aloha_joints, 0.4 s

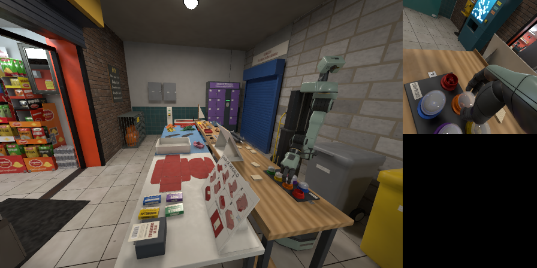R joints 57 16 112 0 -90 0, 400 -466 64, 0 0 -100, 53 -85 0, 42, tips 19 25 148, 30 86 149, 8 86 150, -13 51 68. Torso joints 664. Base. Camera 1046 -1124 565, -95 14 -28, 14 99 2
[1.003, 0.272, 1.947, -0.003, -1.571, 0.007, 0.37, 0.019, 0.025, 0.148, 0.030, 0.086, 0.149, 0.008, 0.086, 0.150, -0.013, 0.051, 0.068, 0.664, 0.000, 0.000, 0.000]

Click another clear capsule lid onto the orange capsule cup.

[1.001, 0.268, 1.932, -0.004, -1.553, 0.008, 0.23, 0.020, 0.041, 0.145, 0.030, 0.079, 0.148, 0.007, 0.077, 0.147, -0.013, 0.051, 0.068, 0.664, 0.000, 0.000, 0.000]
